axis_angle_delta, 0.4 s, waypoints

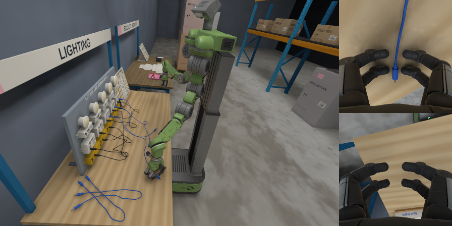R 271 -484 919, 0 0 -100, 18 98 0, 22, tips 18 -19 131, 18 19 131, -18 19 131, -18 -20 131. L 293 544 777, 0 0 -100, -74 -67 0, 22, tips 18 19 130, 18 -19 130, -18 -19 130, -18 19 130. Base. Camera 293 1166 1636, -6 -84 -54, -100 1 10

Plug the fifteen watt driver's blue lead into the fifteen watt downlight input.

right position: 0.0 0.0 0.0; gripper: 2.2; thumb: 0.0 0.0 0.0; index: 0.0 0.0 0.0; middle: 0.0 0.1 0.0; ring: 0.0 0.0 0.0
left position: 0.0 0.0 -0.2; gripper: 1.3; thumb: 0.0 -0.5 0.0; index: 0.0 0.5 0.0; middle: 0.0 0.5 0.0; ring: 0.0 -0.4 0.0
base: 0.0 0.0 0.0
